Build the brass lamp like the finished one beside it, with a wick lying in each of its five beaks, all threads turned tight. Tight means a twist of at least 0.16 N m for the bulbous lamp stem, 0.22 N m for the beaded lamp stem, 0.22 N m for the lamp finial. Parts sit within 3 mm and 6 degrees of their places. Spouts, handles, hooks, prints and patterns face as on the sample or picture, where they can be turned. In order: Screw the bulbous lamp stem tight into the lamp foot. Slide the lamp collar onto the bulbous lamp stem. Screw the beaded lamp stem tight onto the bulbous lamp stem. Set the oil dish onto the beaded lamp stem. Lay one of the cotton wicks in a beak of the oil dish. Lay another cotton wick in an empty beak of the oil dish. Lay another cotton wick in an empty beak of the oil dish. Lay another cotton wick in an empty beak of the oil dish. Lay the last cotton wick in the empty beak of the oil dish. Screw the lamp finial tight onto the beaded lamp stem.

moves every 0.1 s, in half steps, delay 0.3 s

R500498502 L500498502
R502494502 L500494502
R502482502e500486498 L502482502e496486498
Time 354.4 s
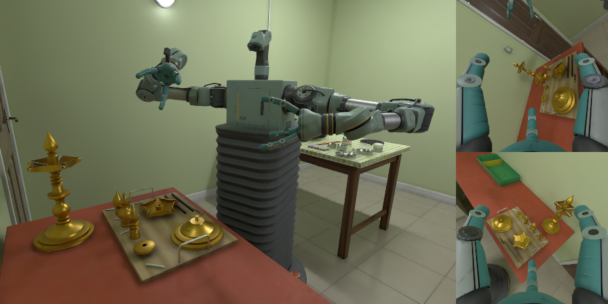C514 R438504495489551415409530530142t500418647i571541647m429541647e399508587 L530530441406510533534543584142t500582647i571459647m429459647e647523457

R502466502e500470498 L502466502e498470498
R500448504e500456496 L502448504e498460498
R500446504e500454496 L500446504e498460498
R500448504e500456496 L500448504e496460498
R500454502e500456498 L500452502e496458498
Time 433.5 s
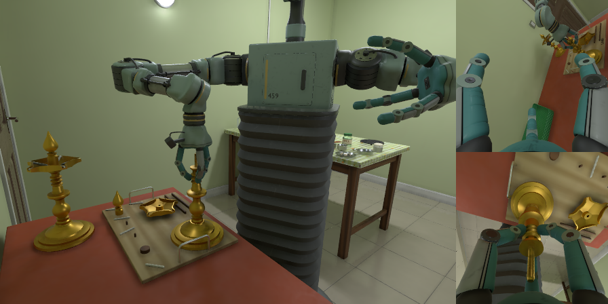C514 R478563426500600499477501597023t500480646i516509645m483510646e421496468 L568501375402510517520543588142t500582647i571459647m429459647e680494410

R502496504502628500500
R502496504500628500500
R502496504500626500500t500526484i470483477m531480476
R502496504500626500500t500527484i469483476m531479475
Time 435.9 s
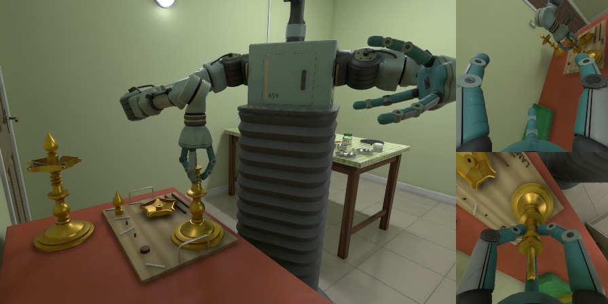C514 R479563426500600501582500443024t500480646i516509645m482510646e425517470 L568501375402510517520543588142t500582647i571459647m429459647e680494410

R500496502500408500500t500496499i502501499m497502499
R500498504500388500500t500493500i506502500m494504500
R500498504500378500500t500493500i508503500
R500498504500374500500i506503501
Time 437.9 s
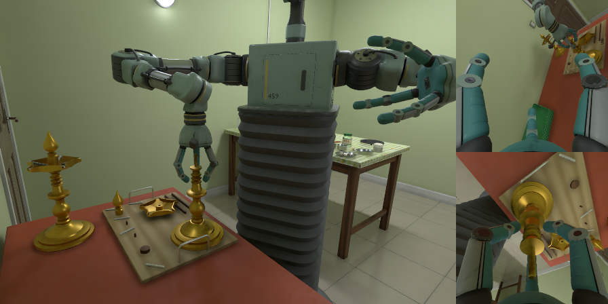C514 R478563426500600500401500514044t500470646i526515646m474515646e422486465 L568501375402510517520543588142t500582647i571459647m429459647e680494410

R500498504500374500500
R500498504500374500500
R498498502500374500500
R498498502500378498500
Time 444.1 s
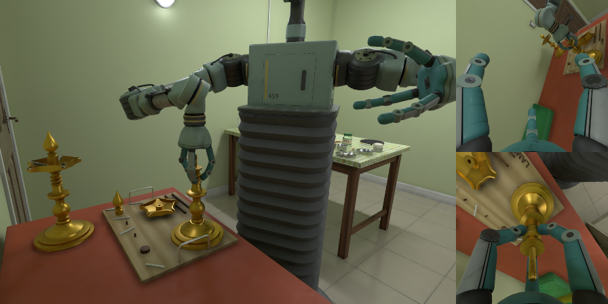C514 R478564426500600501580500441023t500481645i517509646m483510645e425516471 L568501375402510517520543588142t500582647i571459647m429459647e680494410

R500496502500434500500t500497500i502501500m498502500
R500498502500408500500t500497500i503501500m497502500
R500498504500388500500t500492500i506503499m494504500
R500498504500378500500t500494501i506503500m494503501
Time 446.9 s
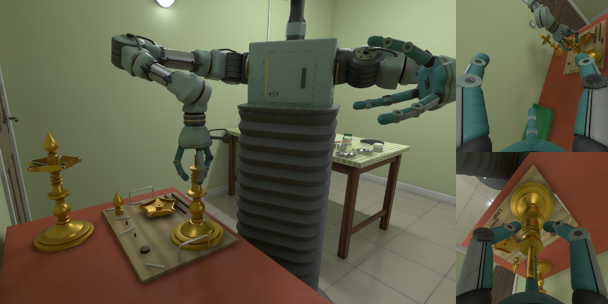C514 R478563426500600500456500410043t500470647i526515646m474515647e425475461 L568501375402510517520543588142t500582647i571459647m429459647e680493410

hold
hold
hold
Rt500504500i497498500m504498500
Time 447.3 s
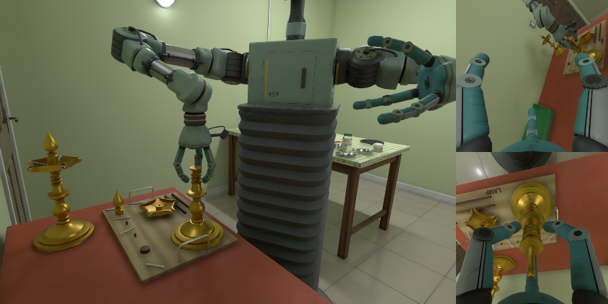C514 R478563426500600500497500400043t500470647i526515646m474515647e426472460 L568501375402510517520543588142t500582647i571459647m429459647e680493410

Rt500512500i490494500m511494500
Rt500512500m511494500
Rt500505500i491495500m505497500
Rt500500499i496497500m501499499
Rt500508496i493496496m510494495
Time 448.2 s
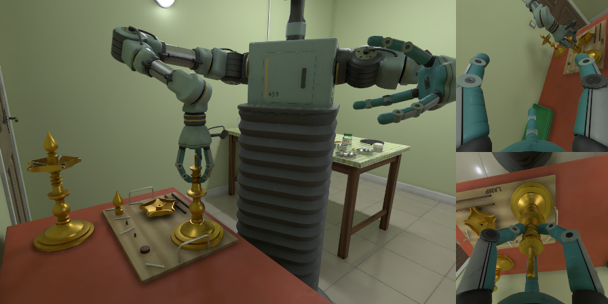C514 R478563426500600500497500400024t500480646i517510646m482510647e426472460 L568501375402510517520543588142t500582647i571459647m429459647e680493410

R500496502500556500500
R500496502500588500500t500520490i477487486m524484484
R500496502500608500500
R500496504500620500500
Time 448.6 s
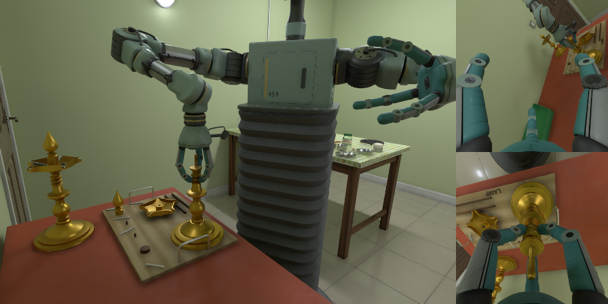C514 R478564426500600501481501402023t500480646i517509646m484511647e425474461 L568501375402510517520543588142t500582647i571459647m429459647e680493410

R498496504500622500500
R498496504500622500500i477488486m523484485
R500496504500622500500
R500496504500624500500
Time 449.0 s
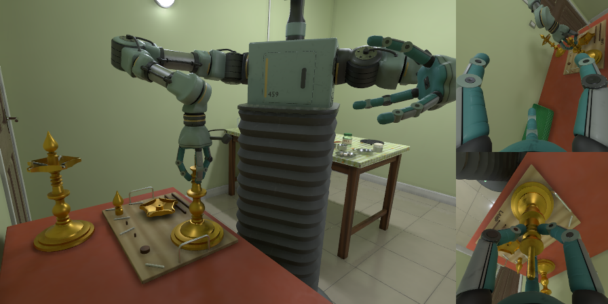C514 R478564426500600501422501438023t500480646i517509646m484511647e424479463 L568501375402510517520543588142t500582647i571459647m429459647e680493410

R500496504500624500500
R500496504500624502500
R500496504500622502500t500519490i477489486m522483485
R500496504500622500500
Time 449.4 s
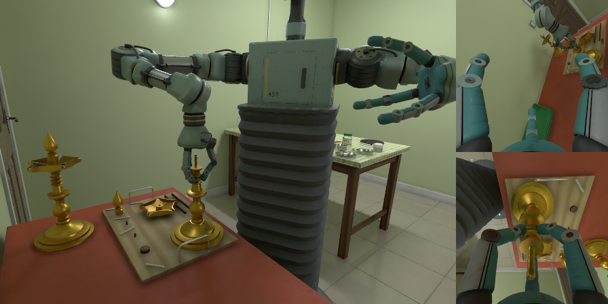C514 R478564426501600500401501511023t500480646i517509646m484511647e422486465 L568501375402510517520543588142t500582647i571459647m429459647e680493410

R500496504500624500500
R500496504500624500500
R500496504500620500500
R500496504500608500500
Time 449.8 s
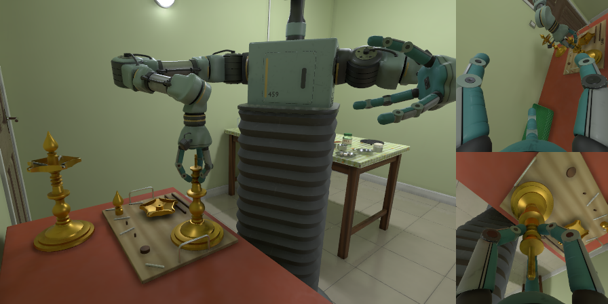C514 R478564426500600500437500577023t500480646i517509646m483510647e422492467 L568501375402510517520543588142t500582647i571459647m429459647e680493410

R500496504500588500500
R500496504500556500500
hold
hold
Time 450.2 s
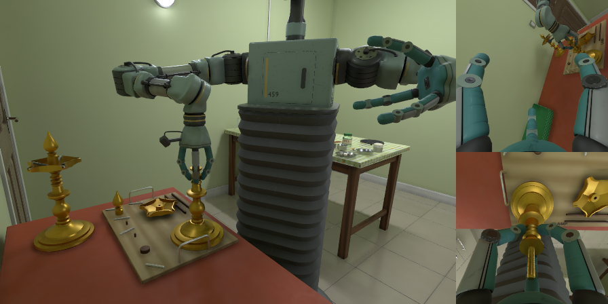C514 R478564426500600500500500600023t500480646i517509646m483510647e422498468 L568501375402510517520543588142t500582647i571459647m429459647e680493410

hold
R500496504500516500500
R500496504500532500500
R500496504500544500500
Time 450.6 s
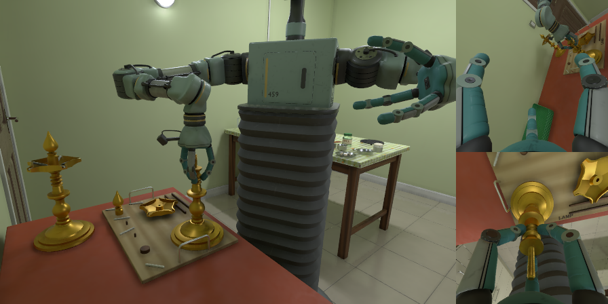C514 R478564426500600500512500599023t500480646i517509646m483510647e422499469 L568501375402510517520543588142t500582647i571459647m429459647e680493410

R500496504500546500500
R500496504500548500500
R500496502500548500500t500523489i474487483m525481482
R500496502500546500500t500525487i471485480m528479479
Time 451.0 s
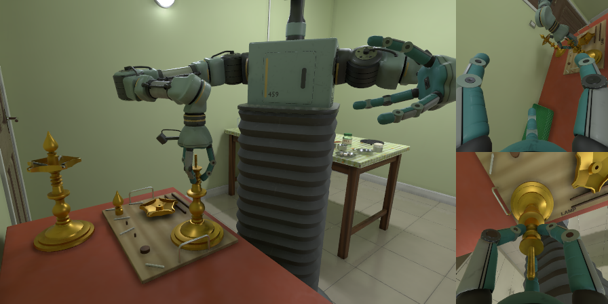C514 R478564426500600500534500594023t500480646i517509646m483510647e422501469 L568501375402510517520543588142t500582647i571459647m429459647e680493410

R500496504500546500500t500527485i469484477m531478476e504506496
R500496504500546500500m530478476
R500496504500546500500
R500496502500546500500t500526486i470484478m530478477
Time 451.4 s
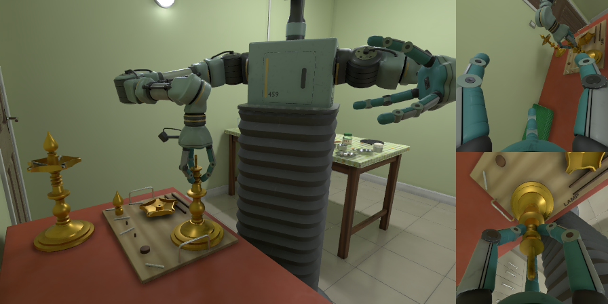C514 R478564426500600500563500577022t500480646i516509646m483510647e422503469 L568501375402510517520543588142t500582647i571459647m429459647e680493410

R500496502500546500500
R500496502500548500500
R500496502500546500500
R500496502500546500500
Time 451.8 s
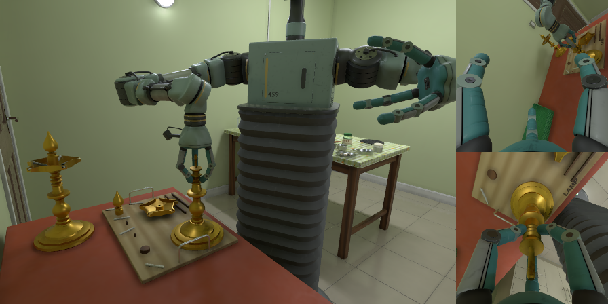C514 R478564426500600500583500556022t500480646i516509646m483510647e423505469 L568501375402510517520543588142t500582647i571459647m429459647e680493410

R500496504502546500500i469486478m527477478
R498496504500548500500
R498496504500546500500t500525486i467488478m525476479
R499496506500538500500
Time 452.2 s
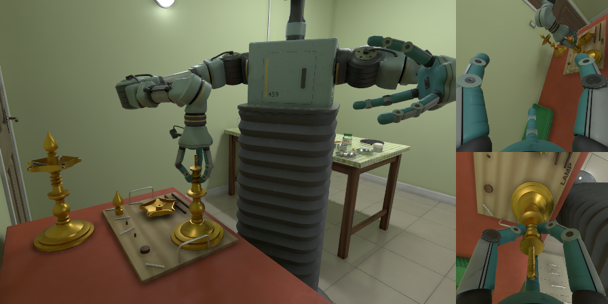C514 R479564426500600500594500533022t500480646i518507646m486511646e423508469 L568501375402510517520543588142t500582647i571459647m429459647e680493410

R499496506500528500500i466490478m522474479
R499496506500520500500
R499496506500518500500i465492478m521473479
R499496506500516498500
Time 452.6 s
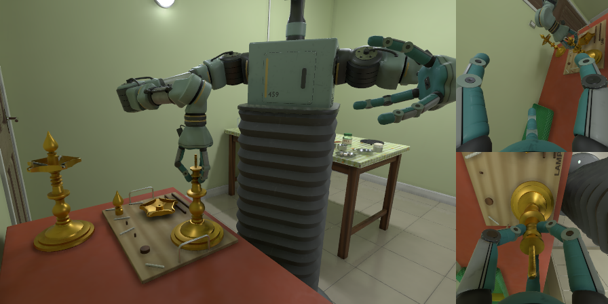C514 R479564426499600500600501510023t500480646i520506646m488512646e424510470 L568501375402510517520543588142t500582647i571459647m429459647e680493410

R500498504500496500500
Rt501525486i464494478m520471479
hold
hold
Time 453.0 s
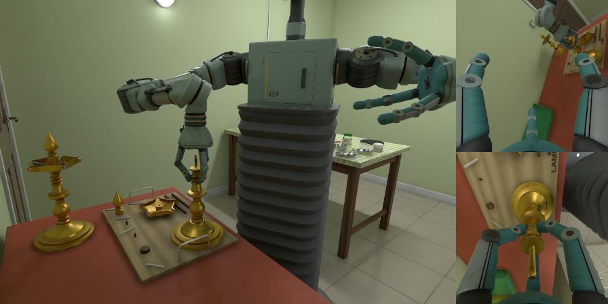C514 R479564426500600500600500503023t500480646i520506646m488512646e424511470 L568501375402510517520543588142t500582647i571459647m429459647e680493410

hold
Rt501516493i477492488m516482488
Rt500503499i496499499m502496499
R500496504t500499500i501501500m499500500
Rt500498500i501502500m498501500
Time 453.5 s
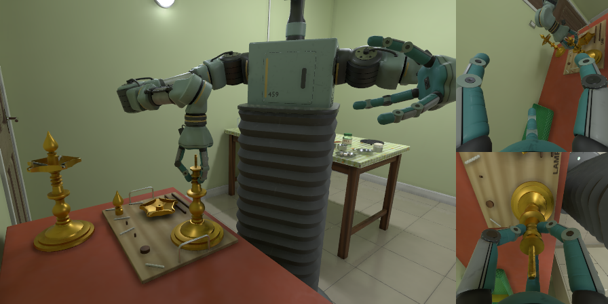C514 R479564426499600500600501508023t500480647i520506646m487512646e424510469 L568501375402510517520543588142t500582647i571459647m429459647e680493410

Rt500497500i502502500m497501500
Rt500495500i504504500m493503500
Rt500491499i505506500m488503499
Rt500494500m491501500
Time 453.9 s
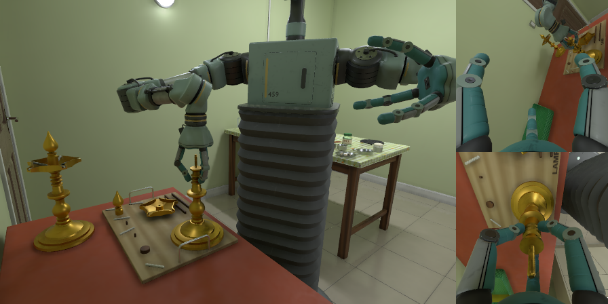C514 R479564426499600500600501507029t500477647i522508646m485514647e424510469 L568501375402510517520543588142t500582647i571459647m429459647e680493410

Rt500497500i502504500
hold
R500488502i500502500
R500464502
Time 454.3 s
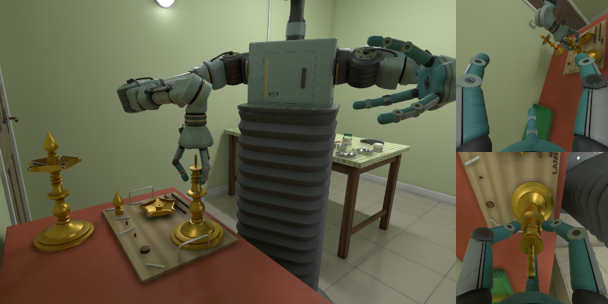C514 R479564426499600500600501507044t500470647i526513646m475516646e424510469 L568501375402510517520543588142t500582647i571459647m429459647e680493410

R500434502
R500406502
R499398506
R499408510500498500500
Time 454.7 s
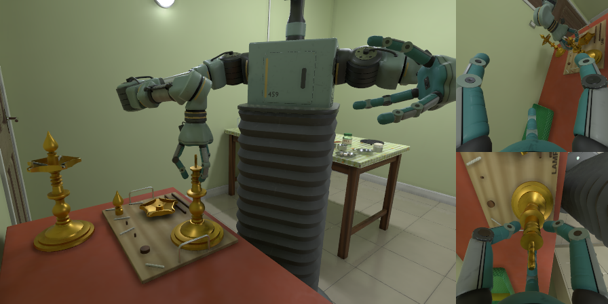C514 R479558426499600500600501507044t500470647i526515646m474515647e424507468 L568501375402510517520543588142t500582647i571459647m429459647e680493410

R492432525500494500500
R477458554500486500500
R458486582500478500500
R443516597500468498500
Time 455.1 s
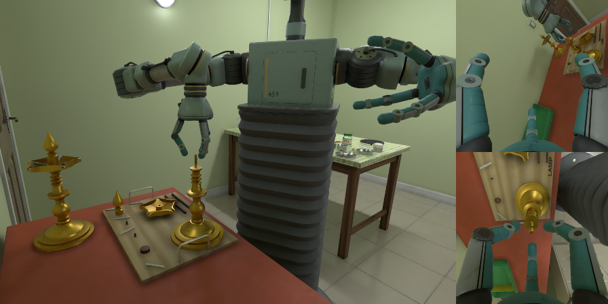C514 R478541428499600499600501509044t500470647i526515646m474515647e422497467 L568501375402510517520543588142t500582647i571459647m429459647e680493410

R435540596502464498500
R432558586502460500500
R431568574500458500500
R434574562500456500500
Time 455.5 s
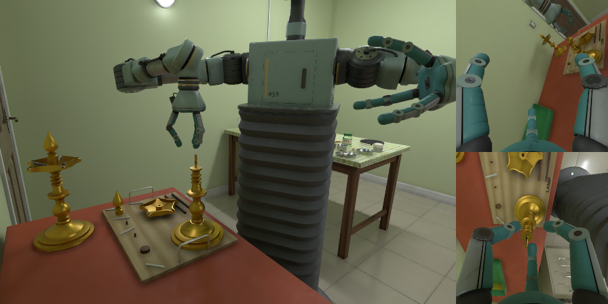C514 R468545445500600500596500528044t500470647i526515646m474515647e416495487 L568501375402510517520543588142t500582647i571459647m429459647e680493410

R435578554500456500500
R435584546500458500500
R436590540500458500500
R436598534500458500500
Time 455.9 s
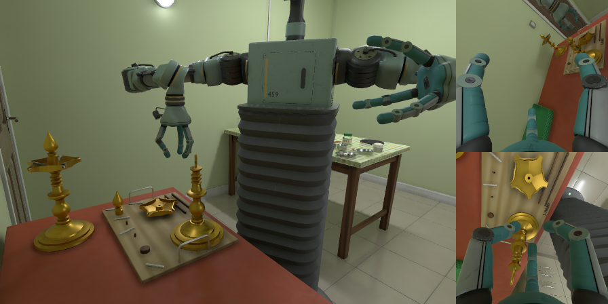C514 R457557455500600500586500550044t500470647i526515646m474515647e414496510 L568501375402510517520543588142t500582647i571459647m429459647e680493410

R441602529500460500500
R448606521500466500500
R460602514500472502500
R477586508498480502500
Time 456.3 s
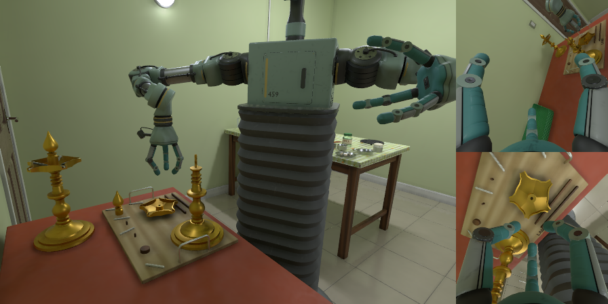C514 R446575461501600500570499571044t500470647i526515646m474515647e416497522 L568501375402510517520543588142t500582647i571459647m429459647e680493410

R491562505
R498530502498496500500
hold
R502498502
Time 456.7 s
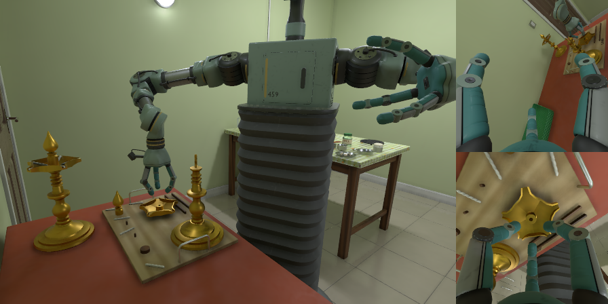C514 R440592463500600500559500581044t500470647i526515646m474515647e416502522 L567501375402510517520543588142t500582647i571459647m429459647e680493410

hold
hold
hold
hold
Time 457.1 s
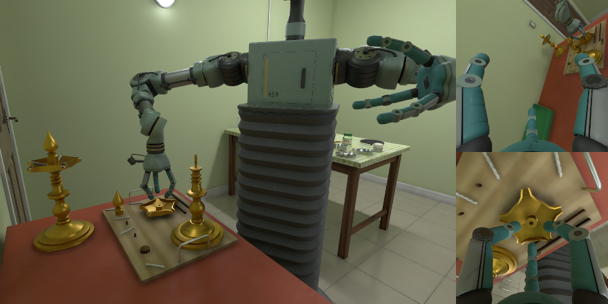C514 R440593463501600500559500581044t500470647i526515646m474515647e417502522 L568501375402510517520543588142t500582647i571459647m429459647e680493410

R502498500
R502496500
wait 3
R500516500t500503500i498499500m502498500
R500534500500500502500t500504499i496498499m504497499
R500550500t500510497i488493496m512493496
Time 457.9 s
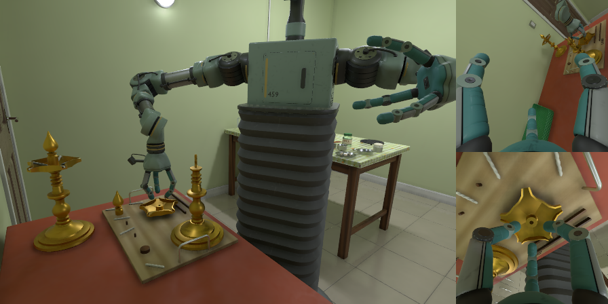C514 R440593463501600500559500581044t500470647i526515646m474515647e417502521 L568501375402510517520543588142t500582647i571459647m429459647e680493410

R500550500t500503499i497499499m503498499
R500540502t500499501i501501501m498501501
R502528502e502512484
R500514502t500497501
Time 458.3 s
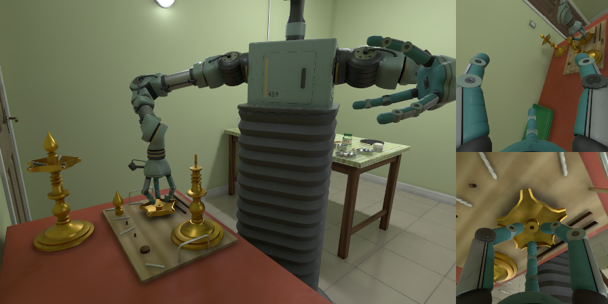C514 R440600462500600500559500581028t500477645i519511644m482511644e417506519 L568501375402510517520543588142t500582647i571459647m429459647e680493410

hold
R500500502
hold
hold
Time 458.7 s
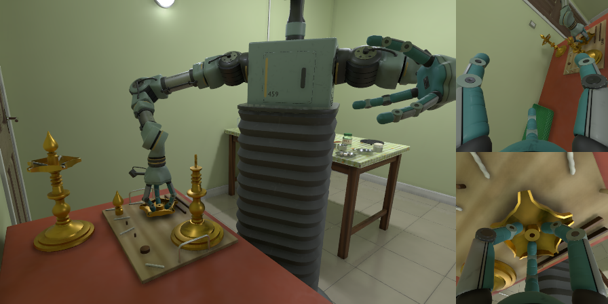C514 R440605462500600500559500581037t500473647i523513646m477513646e417508517 L568501375402510517520543588142t500582647i571459647m429459647e680493410

Rt500508500i494496500m507496500
Rt500503499i497498499m504498499
Rt500513495i484491493m516491492
Rt500523488i472484482m528484481
Rt500500502i503502502m497502502
Rt500503499i492496497m508496497
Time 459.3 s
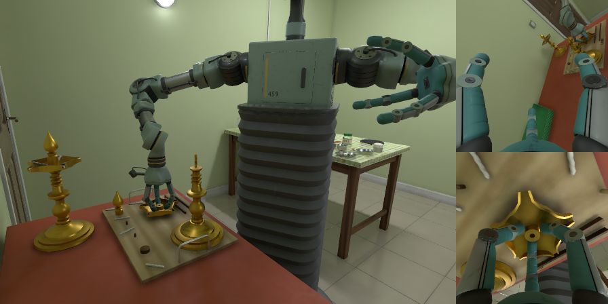C514 R440605462500600500559500581028t500478646i519511646m481511646e417508517 L568501375402510517520543588142t500582647i571459647m429459647e680493410

Rt500514493i479488487m522488487
Rt500526483i466481473m534481473
Rt500525484
hold
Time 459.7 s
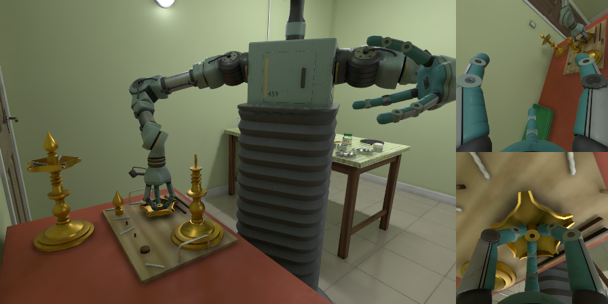C514 R440604462500600500559500581021t500482645i516509645m484509645e417508517 L568501375402510517520543588142t500582647i571459647m429459647e680493410

Ri468484474m532483474
Rt500523486
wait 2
R502482502
R502464502500498500500
R502436498500492500500
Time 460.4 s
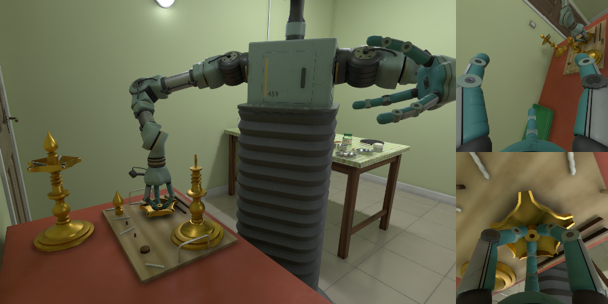C514 R440605462500600500559500581018t500483644i515508644m485508644e417508517 L568501375402510517520543588142t500582647i571459647m429459647e680493410

R504412496500486500500
R509394493500480500500
R515384489500474500500
R524382482500468500500
